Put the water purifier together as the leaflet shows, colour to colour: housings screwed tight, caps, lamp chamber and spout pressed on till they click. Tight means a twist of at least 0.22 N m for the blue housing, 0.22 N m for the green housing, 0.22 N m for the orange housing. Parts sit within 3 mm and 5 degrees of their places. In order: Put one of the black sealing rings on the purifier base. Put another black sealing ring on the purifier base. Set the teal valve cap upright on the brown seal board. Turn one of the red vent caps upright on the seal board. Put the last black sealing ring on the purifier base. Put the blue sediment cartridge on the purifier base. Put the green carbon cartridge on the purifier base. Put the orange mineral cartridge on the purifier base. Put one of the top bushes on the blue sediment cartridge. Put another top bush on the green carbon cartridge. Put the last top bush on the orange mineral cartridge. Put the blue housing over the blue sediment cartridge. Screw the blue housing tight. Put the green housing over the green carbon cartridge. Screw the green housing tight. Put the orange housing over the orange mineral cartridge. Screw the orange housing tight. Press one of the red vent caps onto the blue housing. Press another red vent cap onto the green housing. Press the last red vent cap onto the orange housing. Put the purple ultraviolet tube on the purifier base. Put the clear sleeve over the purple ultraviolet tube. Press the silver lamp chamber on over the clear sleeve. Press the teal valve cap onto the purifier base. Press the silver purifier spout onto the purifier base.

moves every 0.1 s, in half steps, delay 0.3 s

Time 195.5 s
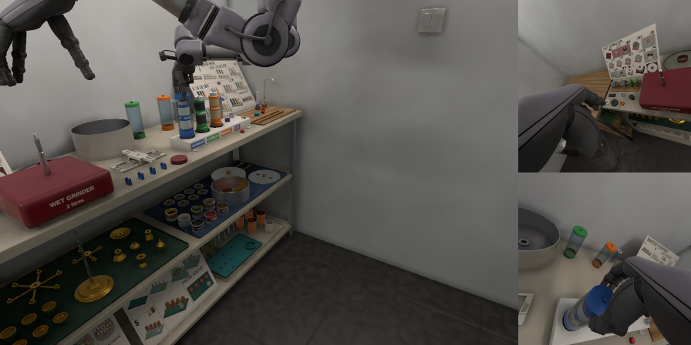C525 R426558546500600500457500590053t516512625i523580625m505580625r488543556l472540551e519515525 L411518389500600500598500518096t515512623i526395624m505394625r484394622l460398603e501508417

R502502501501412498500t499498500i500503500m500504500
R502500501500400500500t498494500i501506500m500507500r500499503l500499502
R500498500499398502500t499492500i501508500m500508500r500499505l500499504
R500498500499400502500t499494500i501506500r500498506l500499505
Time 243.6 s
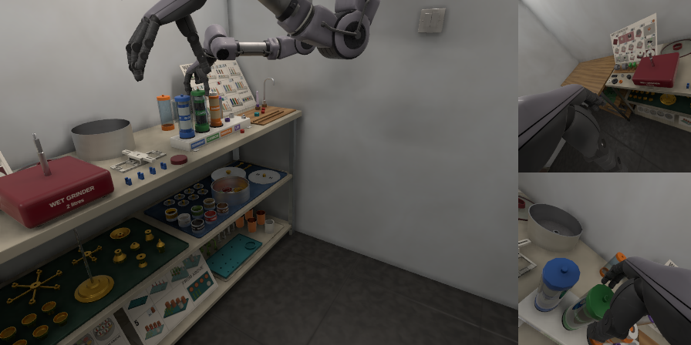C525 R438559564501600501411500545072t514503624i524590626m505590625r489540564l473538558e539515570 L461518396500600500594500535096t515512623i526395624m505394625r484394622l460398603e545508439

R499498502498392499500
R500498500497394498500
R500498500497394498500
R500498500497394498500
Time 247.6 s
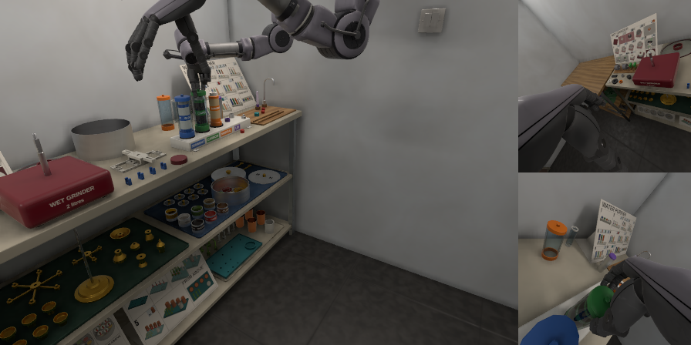C525 R437559564500600500503500600056t513510624i524581625m505581625r488542555l472540552e517513552 L461518396500600500594500535096t515512623i526395624m505394625r484394622l460398603e545508439

R502500501499394502500t501498500r500499506l500499505
R502500501499396502500r500499505
R500500500499394502500t500501500m500501500r500499503l500500502
R500500500499392502500
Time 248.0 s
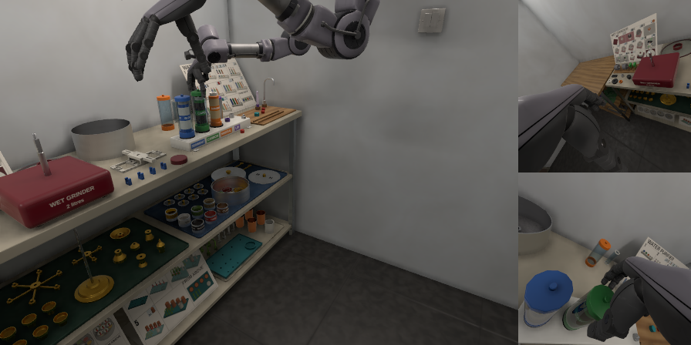C525 R437559564501600501433500575071t514503624i524589625m505589625r488541560l473538555e534516561 L461518396500600500594500535096t515512623i526395624m505394625r484394622l460398603e545508439

R499498502497394501500r500500501l500500501
R500498500498394499500
R500498500498394499500
R500500500497394501500
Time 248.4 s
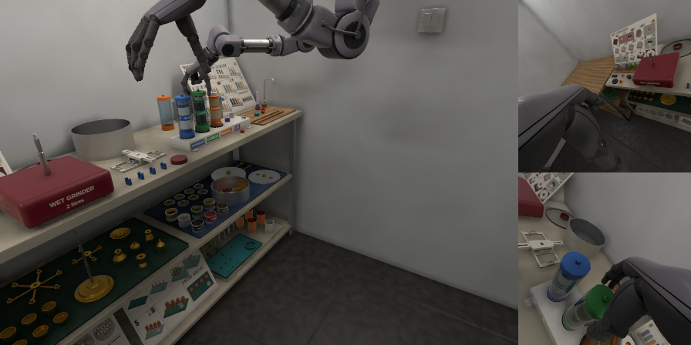C525 R438560564500600501400500508071t515503624i524590625m505590625r489540565l473538559e541513581 L461518396500600500594500535096t515512623i526395624m505394625r484394622l460398603e545508439

R499500502497392498500
R499498502497392498500
R498496499497400498500t500502500i500497500m500498500
R501498498497422498500t500505500i499494500m500496500
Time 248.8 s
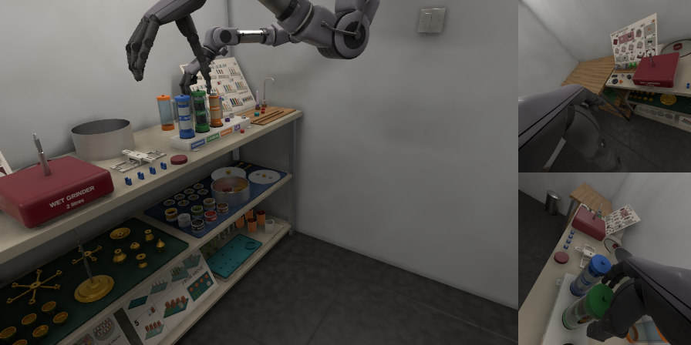C525 R438560564499600502422500438071t515503624i524590625m505590625r489540566l473538559e533504602 L461518396500600500594500535096t515512623i526395624m505394625r484394622l460398603e545508439

R502500497497446498500t500508500i499491500m500492500
R501500498498472499500t500510500i499490500m500490500
R500500500t500511500i499489500m500489500
Rt501500500i500499500m500501500
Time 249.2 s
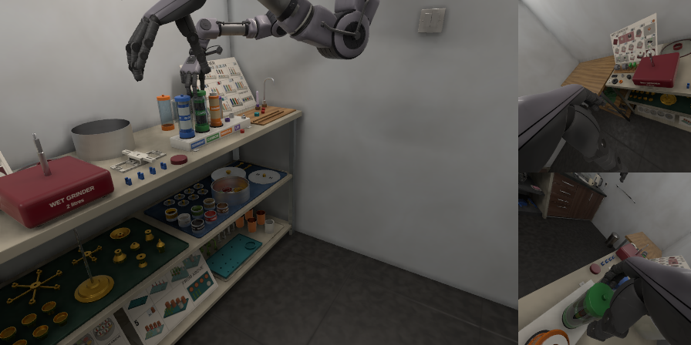C525 R437559564499600500480500402067t515505624i524587625m505588625r489540566l473538559e518499606 L461518396500600500594500535096t515512623i526395624m505394625r484394622l460398603e545508439

Rt501505500i500498500m500501500r500500499l500500499
R501500503501504498500t501511499i500496499m500498499r500500497l500500497
R502500501501516498500t501513499i499493500m500494499
R500500500500534500500r500500497
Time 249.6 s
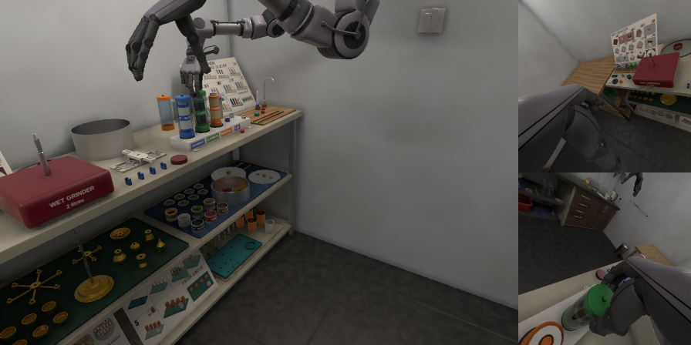C525 R437559564499600499492499400053t515511625i523580626m505580625r489540566l473538559e515499605 L461518396500600500594500535096t515512623i526395624m505394625r484394622l460398603e545508439

R500500500500566500500t501514498i499489499m500492499r500500497l500500498
R502502501500594500500m500492499l500500498
R500502500500606500500r500500497l500500498
R500502500501610503500l500501498
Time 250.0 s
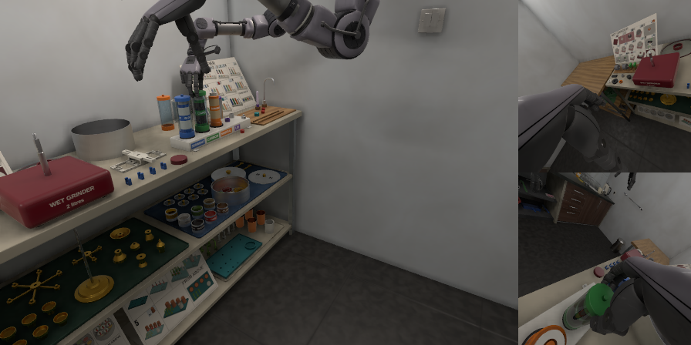C525 R437559564500600500480500402052t514513624i524581626m505580625r489540563l473538557e517499606 L461518396500600500594500535096t515512623i526395624m505394625r484394622l460398603e545508439

R500502500502610501500t502515498r500501497l500501498
R501502498502610501500
R500502500502612501500i499491499m500494499r500501498l500501498
R500502500502610501500
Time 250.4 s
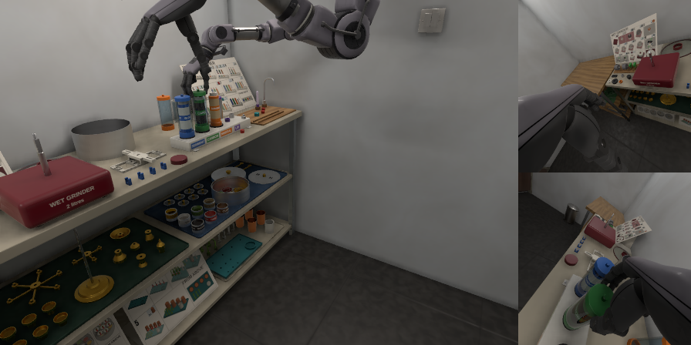C525 R437560564500600500420500439051t514513624i523580625m505579625r489540559l473538554e533504603 L461518396500600500594500535096t515512623i526395624m505394625r484394622l460398603e545508439

R499502497503612499500
R499502497503610499500r500501499l500501499
R498502499503610499500
R498502499503610499500
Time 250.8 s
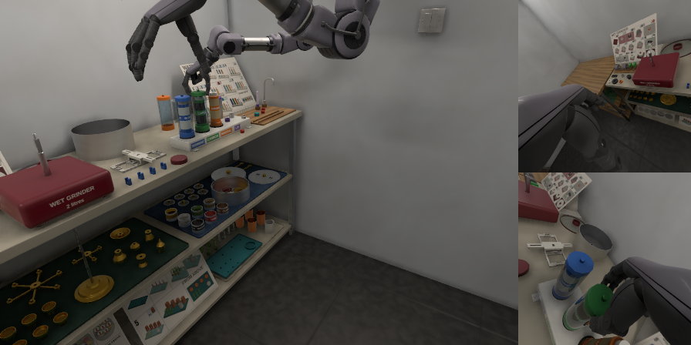C525 R438560564500600499401500514051t515512624i523580625m505579625r488542557l472539552e541513581 L461518396500600500594500535096t515512623i526395624m505394625r484394622l460398603e545508439

R497500498501612498500
R497500498501610498500
R497502498502608497500
R497500498502602497500t503512499i500495499m500496499
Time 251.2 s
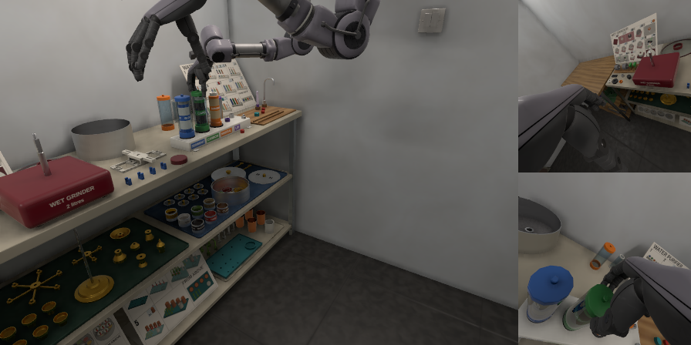C525 R438560564499600500440500580051t514512624i523579625m505578625r488542556l472540551e533515560 L461518396500600500594500535096t515512623i526395624m505394625r484394622l460398603e545508439

R497500498501570498500t501504500i500498500m500499500
Rt501500500i500501500m500499500
R497500501499494497500t501499500m500499500
R497500501499468497500t501499500m500501500
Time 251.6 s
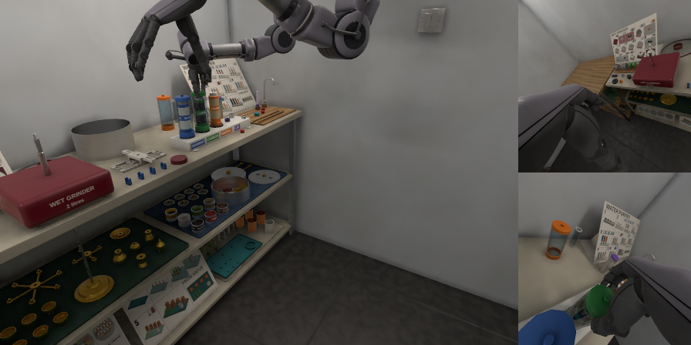C525 R438560564500600500514500599052t512512624i523579625m505579625r488542556l472540551e515512552 L461518396500600500594500535096t515512623i526395624m505394625r484394622l460398603e545508439

R498500499498436499500t501499500i500501500
R501502498500410500500t501497500i500503500m500503500
R503502499500396500500t501494500i501507500m500508500r500499503l500499502
R502500501500394500500t501493500i501509500m500510500r500498506l500499504
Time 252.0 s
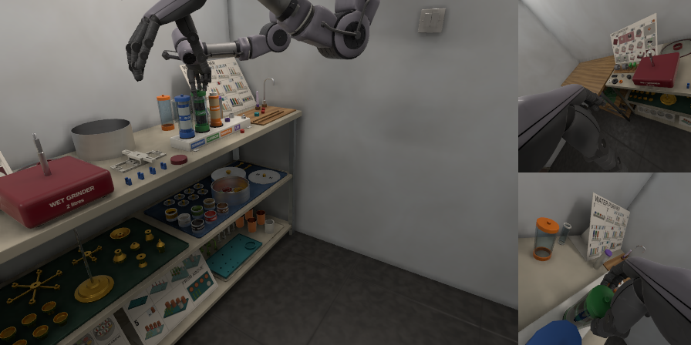C525 R437560564500600500516499599055t512510624i524580625m505580625r488542556l472540551e514512552 L461518396500600500594500535096t515512623i526395624m505394625r484394622l460398603e545508439

R499498502500392500500t501496500m500507500r500497506l500499504
R500500500499392502500t501498500r500499506l500499505
R501500498499394502500r500500504l500499504
R502500501499392502500r500500503l500499504
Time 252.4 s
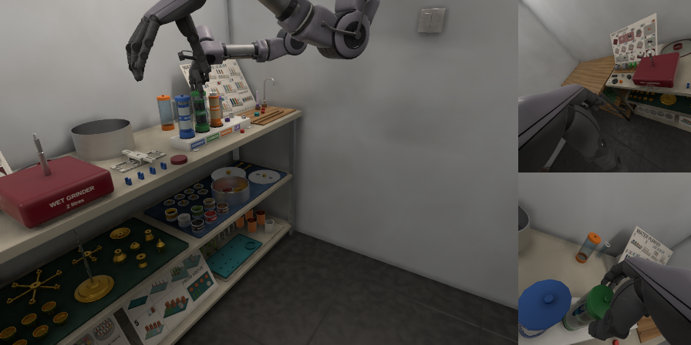C525 R437560564501600501450500587067t513505624i524587625m505588625r488541559l472539553e530515558 L461518396500600500594500535096t515512623i526395624m505394625r484394622l460398603e545508439

R500500500497394501500r500500502
R500500500498392499500
R500498500498394499500
R500498500497394501500
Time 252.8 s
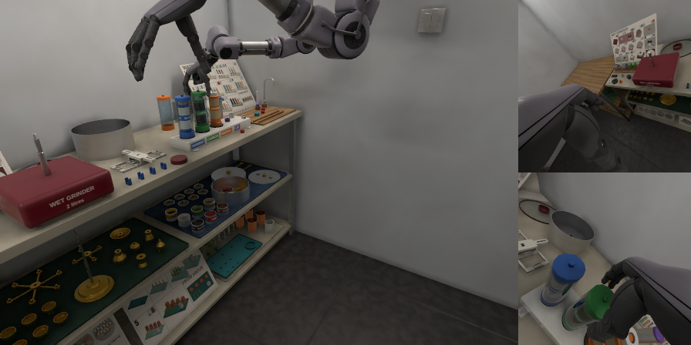C525 R438560564500600501404500528072t514503624i524590625m505590625r489540565l473538558e541514575 L461518396500600500594500535096t515512623i526395624m505394625r484394622l460398603e545508439

R499500502497394501500
R499500502497394498500
R499498502497392498500
R500496500497396498500t501503500i500497500m500498500
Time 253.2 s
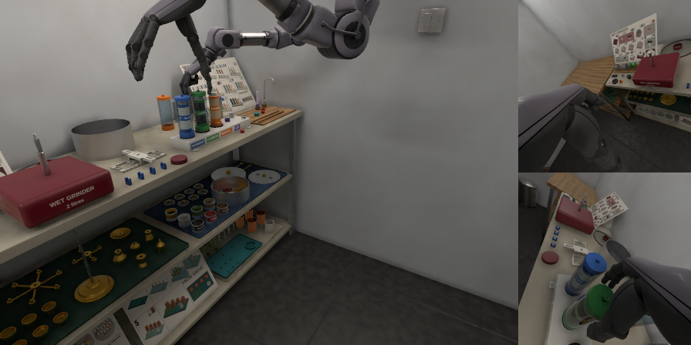C525 R438560564499600502412500453072t514503624i524590625m505590625r489540566l473538559e536507598 L461518396500600500594500535096t515512623i526395624m505394625r484394622l460398603e545508439

R501498496497420498500t501507500i499494500m500497500
R501498496497446498500t501510500i499491500m500493500
R500498500498472499500t500511500i499490500m500490500
Rt500511500i499489500m500489500
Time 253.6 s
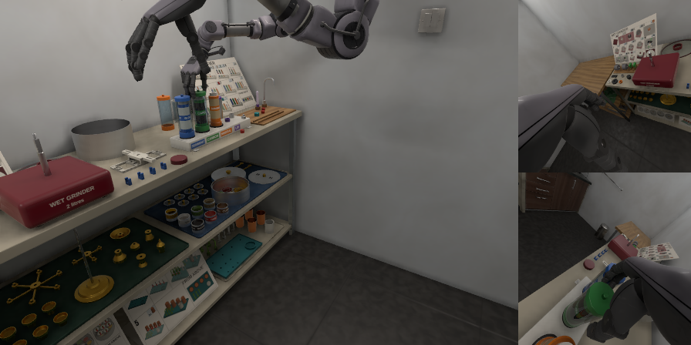C525 R437560565499600501467501406070t514503624i524590625m505588625r489540566l473538559e521499607 L461518396500600500594500535096t515512623i526395624m505394625r484394622l460398603e545508439

Rt500501500i500499500m500500499
Rt500506500i500497500m500500499r500500498l500500499
R502502501501502498500t501513499i500495500m500497499r500500497l500500497
R500502500501516498500t501514498i499493499m500495499
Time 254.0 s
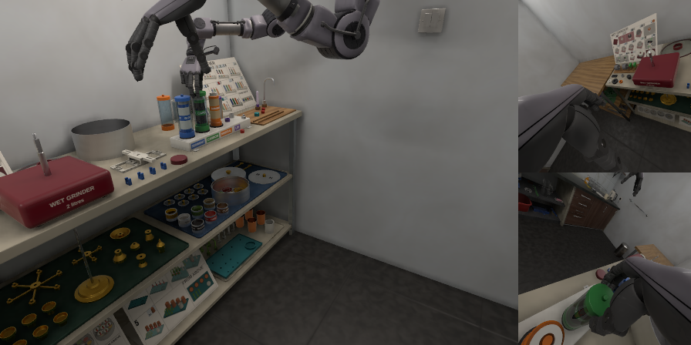C525 R437560564499600499492499400053t515513624i524581625m505580626r489540566l473538559e515499605 L461518396500600500594500535096t515512623i526395624m505394625r484394622l460398603e545508439

R500502500500534500500t501514498i499490499m500493499r500500497
R500502500500566500500t501514498m500493499r500500497l500500498
R500502500500594500500l500500498
R500502500500606500500r500500497l500500498
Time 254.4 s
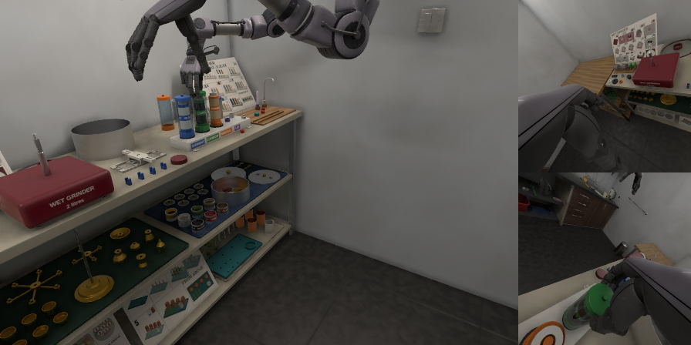C525 R437560564500600500487500401052t515514624i524582626m505581625r489540563l473538557e516499605 L461518396500600500594500535096t515512623i526395624m505394625r484394622l460398603e545508439

R500502500501608503500l500501498
R501502498501610503500
R501502498502610501500r500501498l500501498
R498502499502610501500
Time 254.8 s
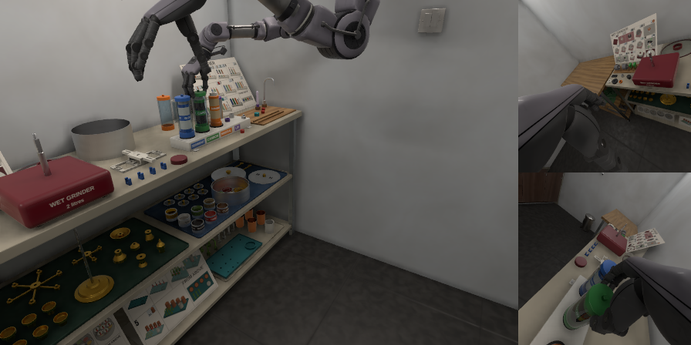C525 R438560564501600500434500425051t515514624i524581625m505580625r489540560l473538555e529502606 L461518396500600500594500535096t515512623i526395624m505394625r484394622l460398603e545508439

R498502499502610501500
R498502499502612501500m500495499r500501499l500501498
R498502499503612499500
R498502499503612499500
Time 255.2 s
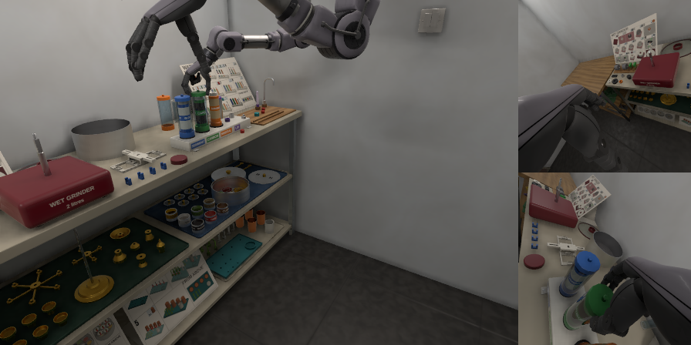C525 R438560564500600500400500493051t515513624i524580625m505579625r488541558l473539552e541511587 L461518396500600500594500535096t515512623i526395624m505394625r484394622l460398603e545508439

R498502499503610499500t502516498i499493499r500501499
R498502499503610499500
R498502499503610499500
R497502501501610498500
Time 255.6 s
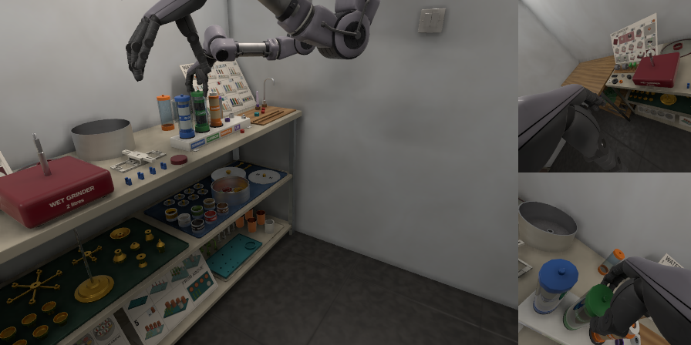C525 R438560564500600499426501567051t514512624i523580625m505579625r488542557l472540551e536515564 L461518396500600500594500535096t515512623i526395624m505394625r484394622l460398603e545508439

R497502501501606498500t503512499i500495500m500497500
R497500501501570498500t501504500i500498500m500499500
Rt501500500i500501500m500499500
R497500501501494498500t501499500m500500499
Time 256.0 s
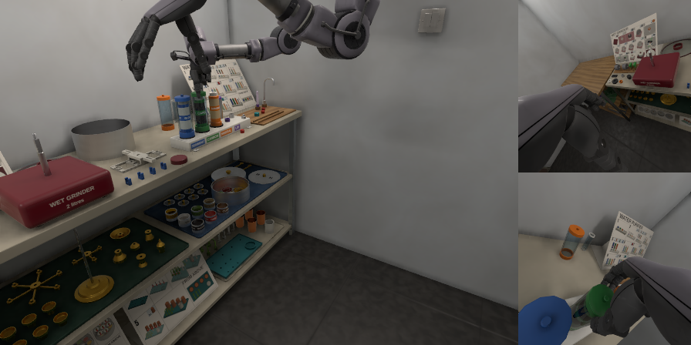C525 R438560564500600500495500600051t513513624i523580625m505579625r488543556l472540551e520513553 L461518396500600500594500535096t515512623i526395624m505394625r484394622l460398603e545508439

R497502501500468500500t501499500i500501500m500501500
R500502500500436500500t501499500i500501500m500501500
R502502501500410500500t500497500i500503500m500503500
R503500499500398500500t500494500i501506500m500507500r500499503l500499502
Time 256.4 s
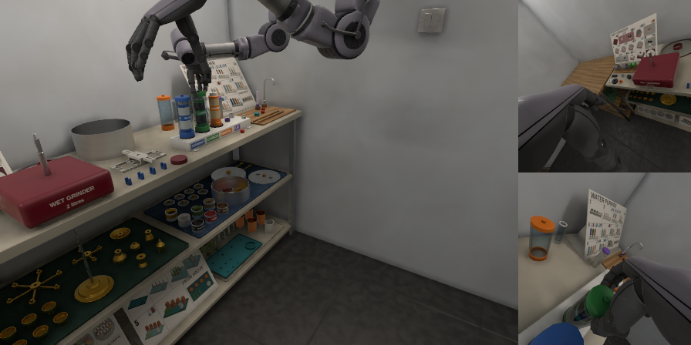C525 R438560564501600500523500597054t513511624i524581625m505580625r488543556l472540551e512511551 L461518396500600500594500535096t515512623i526395624m505394625r484394622l460398603e545508439

R500500500500396500500t501492500i501508500m500509500r500498506l500499504
R500500500500392500500t501495500r500497507l500499505
R502500501499392502500r500499506l500499505
R502500501499392502500r500500504l500499504
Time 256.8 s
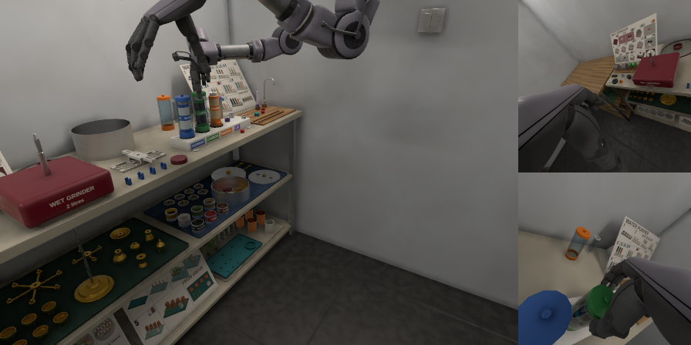C525 R438560564501600500467500595061t513508624i524584625m505584625r488542556l472540551e526515555 L461518396500600500594500535096t515512623i526395624m505394625r484394622l460398603e545508439

R500498500499392502500r500500503l500499503
R500498500497396501500l500499502
R500498500497394501500
R499498502497392501500l500500501
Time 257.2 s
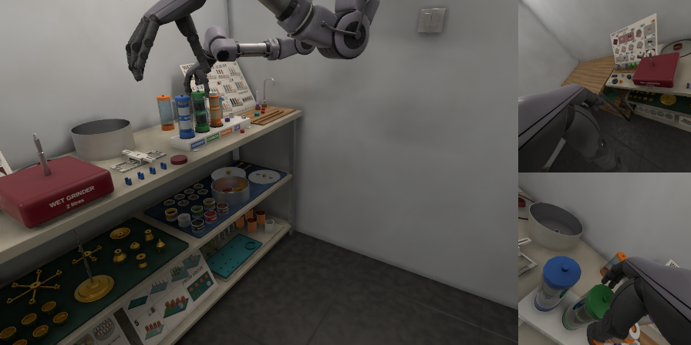C525 R438561564501600502410500544072t514503624i524590625m505590625r489540564l473538557e539515570 L461518396500600500594500535096t515512623i526395624m505394625r484394622l460398603e545508439

R500498500497394501500
R500500500497396498500
R500500500497396498500
R497498501497394498500
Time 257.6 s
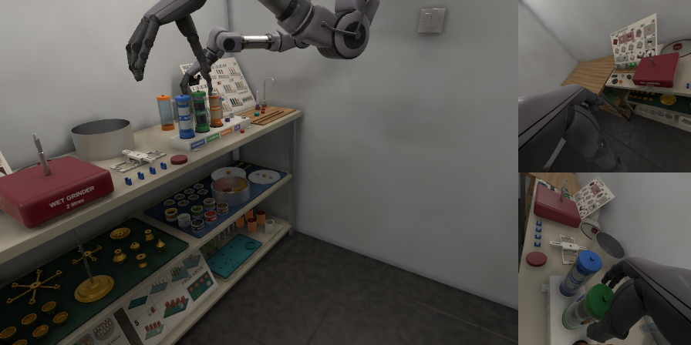C525 R438560564500600502405500470072t514503624i524590625m505590625r489540566l473537559e539509593 L461518396500600500594500535096t515512623i526395624m505394625r484394622l460398603e545508439

R499496502497398498500t501504500i500497500m500498500
R501496496496422499500t501507500i499494500m500497500
R499498494497446498500t501510500i499491500m500495500
R501500498499472497500t500511500i499490500m500491500
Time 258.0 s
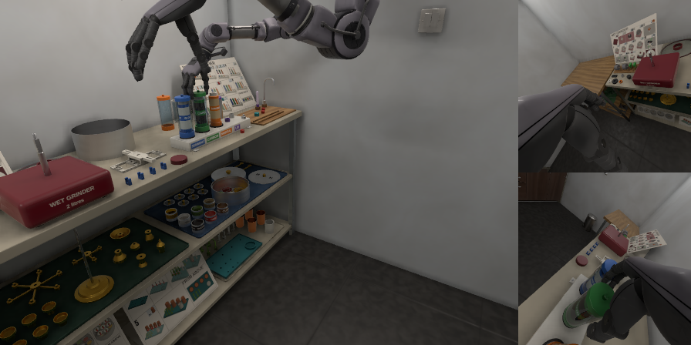C525 R437561565499600502451501413071t514503624i524590625m505588625r489540566l473538560e525500607 L461518396500600500594500535096t515512623i526395624m505394625r484394622l460398603e545508439

Rt500511500i499489500m500489500
Rt500501500i500499500m500501500
Rt500507500i500497500m500501500r500500498l500500499
R501500503500504500500t501513499i500495499m500498499r500500497l500500497
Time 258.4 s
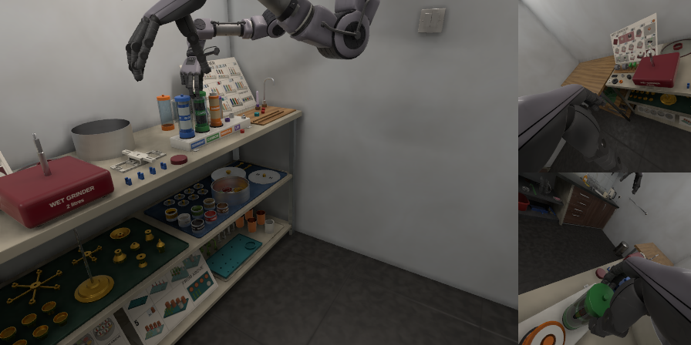C525 R437560564499600500491500400055t515512624i524582625m505582625r489540566l473538560e515500604 L461518396500600500594500535096t515512623i526395624m505394625r484394622l460398603e545508439

R500500500500516500500t501514498i499493499m500495499
R500500500500534500500t501515498i499490499m500493499r500500497
R500502500500566500500m500493499r500500497l500500498
R500502500500596500500l500500498
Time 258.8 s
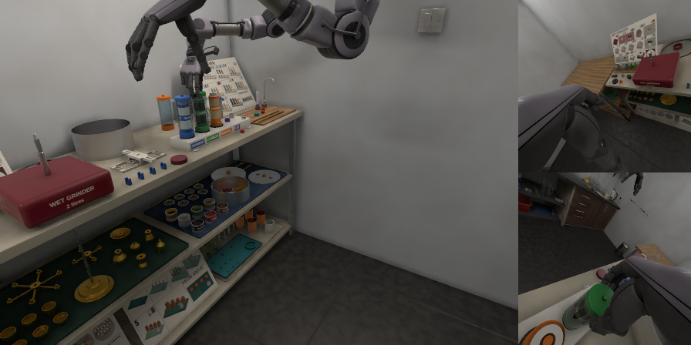C525 R437560564499600500491500400053t515513624i524582625m505581625r489540564l473538558e515499604 L461518396500600500594500535096t515512623i526395624m505394625r484394622l460398603e545508439

R500502500500610500500r500500497l500500498
R500502500501610503500l500500498
R498500499501612503500t502515498r500501497l500501498
R498500499502612501500
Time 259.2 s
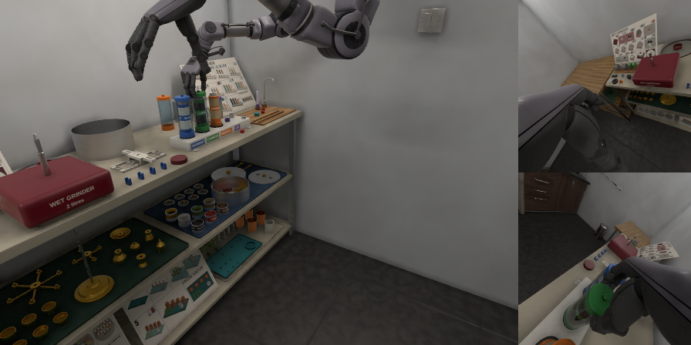C525 R438560564500600500449500414052t515514624i524581625m505580625r489540561l473538555e525500607 L461518396500600500594500535096t515512623i526395624m505394625r484394622l460398603e545508439

R498502499502612501500
R498502499502614501500r500501499l500501498
R498502499503612499500
R498500499503604499500
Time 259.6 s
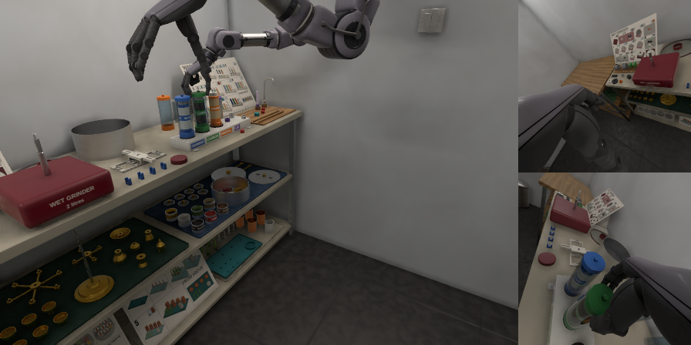C525 R438560564500600499403500476052t515513624i524580625m505579625r488541558l473538553e539509592 L461518396500600500594500535096t515512623i526395624m505394625r484394622l460398603e545508439

R497500498504568501500i499492499m500496499r500501499l500501499
R498500499504528501500
hold
hold
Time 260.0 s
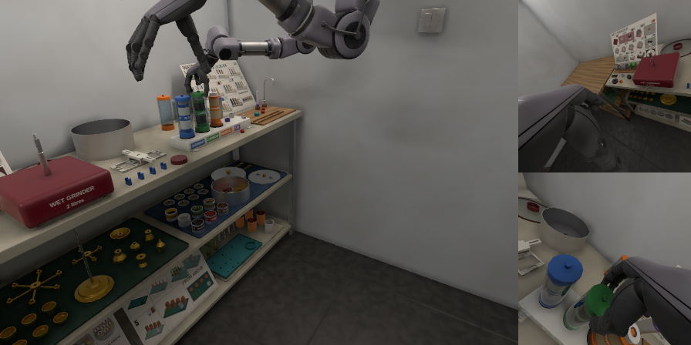C525 R438560564500600499415501552051t515513624i523580625m505579625r488542557l472539551e539515569 L461518396500600500594500535096t515512623i526395624m505394625r484394622l460398603e545508439

R497500501500516500500
R497500501500532500500
R497500501500538500500
R497500501500538500500
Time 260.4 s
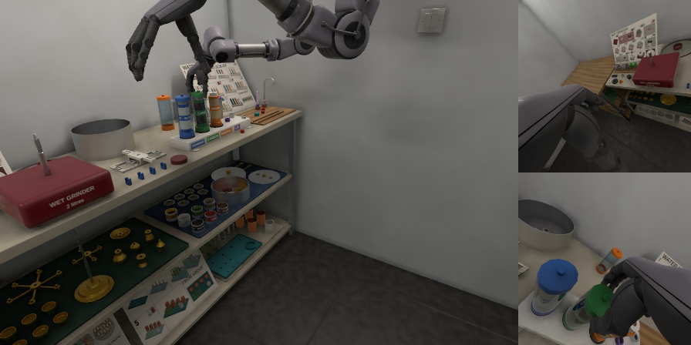C525 R438560564500600501422499562052t514513624i523580625m505579625r488543556l472540551e538515565 L461518396500600500594500535096t515512623i526395624m505394625r484394622l460398603e545508439

R497500501501540498500
R497500501501540498500t504516499m500496500
R497500501500542500500
R497500501500542500500
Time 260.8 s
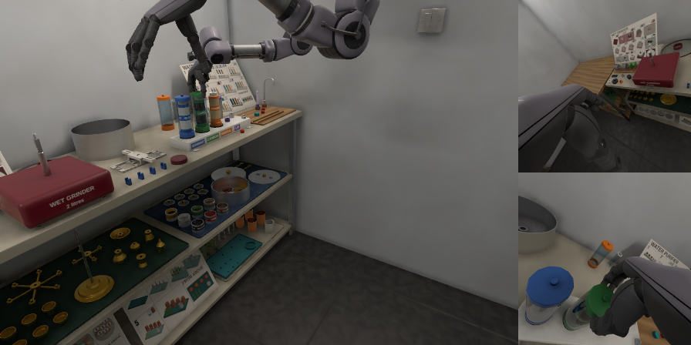C525 R438560564500600500439500580052t514513624i523579625m505579625r488543556l472540551e533516560 L461518396500600500594500535096t515512623i526395624m505394625r484394622l460398603e545508439

R497500501501540498500t506517498
R497500501501540498500
R500500500500542500500
R500500500500496500500
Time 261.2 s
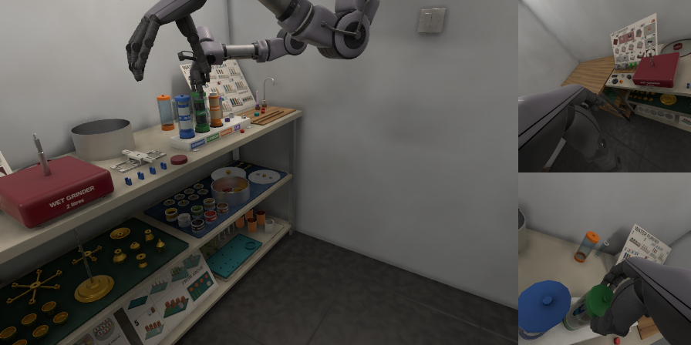C525 R438560564500600500465500594052t513512624i523579625m505579625r488543556l472540551e527515556 L461518396500600500594500535096t515512623i526395624m505394625r484394622l460398603e545508439

Rt510517498i499494500
hold
Rt505516498i499493499
hold
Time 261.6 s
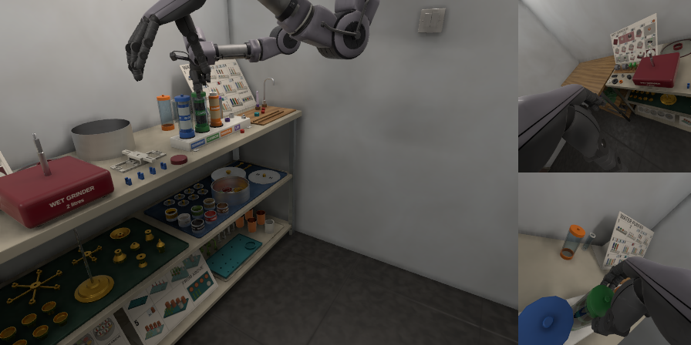C525 R437560564500600500480500598051t512513624i523579625m505580625r488543556l472540551e523514554 L461518396500600500594500535096t515512623i526395624m505394625r484394622l460398603e545508439

R497500501
R497500501500510500500
R497500501500522500500
R497500501500518500500
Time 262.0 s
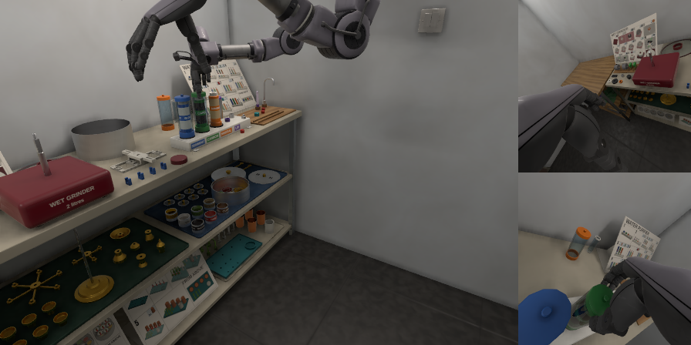C525 R438560564500600500476500597052t516513624i523580625m505579625r488543556l472540551e524514554 L461518396500600500594500535096t515512623i526395624m505394625r484394622l460398603e545508439

hold
R499500502500504500500
Rt509516498m499495499
Rt507513499i499494500m499496499
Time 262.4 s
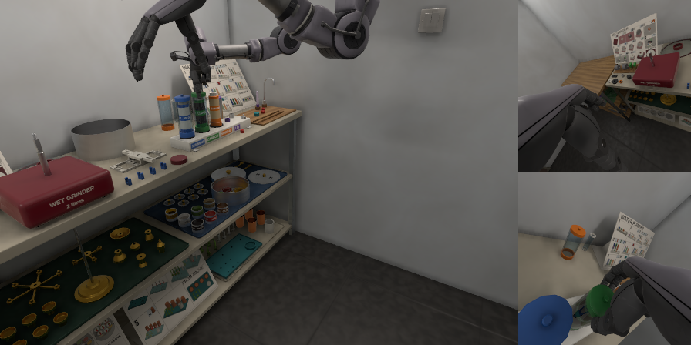C525 R438560564500600500484500599052t513513624i523580625m505580625r488543556l472540551e522514554 L461518396500600500594500535096t515512623i526395624m505394625r484394622l460398603e545508439

Rt503505500i500498500m500498500
Rt500499500i500501500m500501500
hold
Ri500501500m500501500
Rt501500500i500501500m500502500
Rt501498500i500503500m500503500
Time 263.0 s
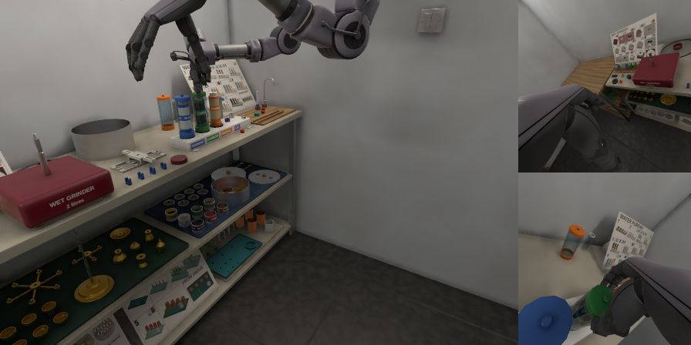C525 R438560564500600500485500599054t512511624i524580625m505580625r488543556l472540551e522514554 L461518396500600500594500535096t515512623i526395624m505394625r484394622l460398603e545508439

Rt502494500i501506500m500506500r500499502l500499502
Rt502491500i501508500m500508500r500499505l501498505
Rt502494500m500506500r500499505l501498506
Rt501498500r500499506l500498505
Rr500499505l500500504
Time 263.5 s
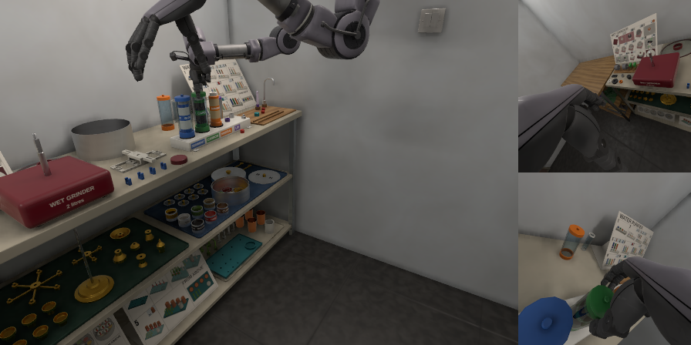C525 R437560564500600500486500599063t513507624i524585625m505585625r488542557l472540552e522514554 L461518396500600500594500535096t515512623i526395624m505394625r484394622l460398603e545508439

R500498500r500499504
R497480501500496500500t500501500l500500502
R493462507500490500500r500500501
R471462526500480500500r500500501
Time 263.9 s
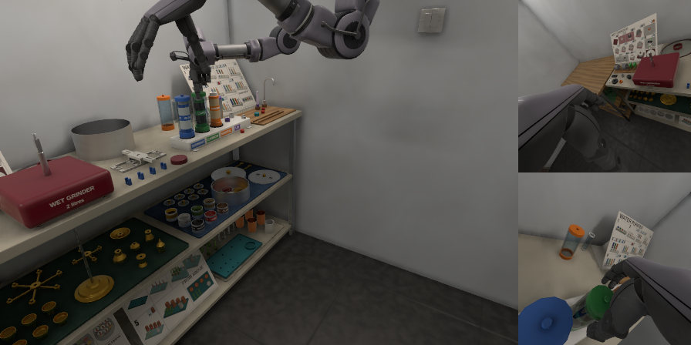C525 R437560564500600500486500599071t515503624i524590625m505590625r489540564l473538558e522514554 L461518396500600500594500535096t515512623i526395624m505394625r484394622l460398603e545508439

R448474547500470500500t500499500i500501500m500501500
R429488564500462500500
R423500569500458500500
R423510569500458500500
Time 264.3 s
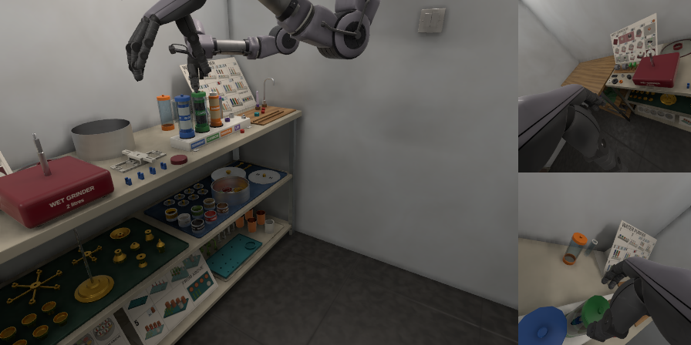C525 R434554567500600500476500597071t515504624i524590625m505590625r489540566l473537560e521514556 L461518396500600500594500535096t515512623i526395624m505394625r484394622l460398603e545508439

R423514569499458502500
R422514571499458502500
R424514568501458503500
R422516568501458503500
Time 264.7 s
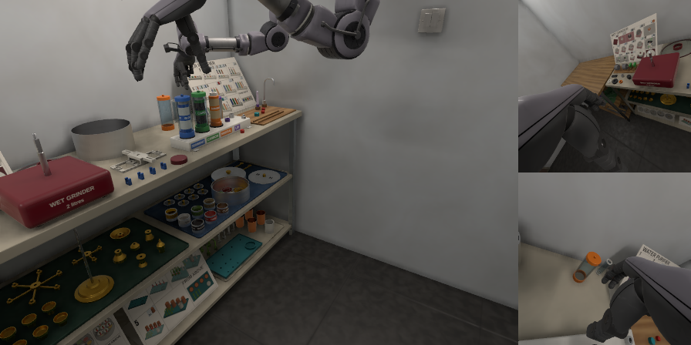C525 R418555581501600500448501586072t515503624i524590625m505591625r489540566l473537560e513511570 L461518396500600500594500535096t515512623i526395624m505394625r484394622l460398603e545508439

R424516568499458502500
R429516564499462502500
R438518557501466503500
R453520543501474503500
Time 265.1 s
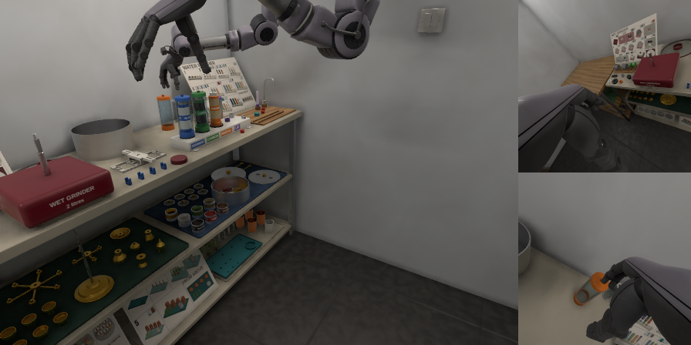C525 R402558596501600500425501566072t515503624i524590625m505591625r489540566l473537560e503505582 L461518396500600500594500535096t515512623i526395624m505394625r484394622l460398603e545508439

R471520526499482502500
R488516511
R495508504
R500502500502500501500
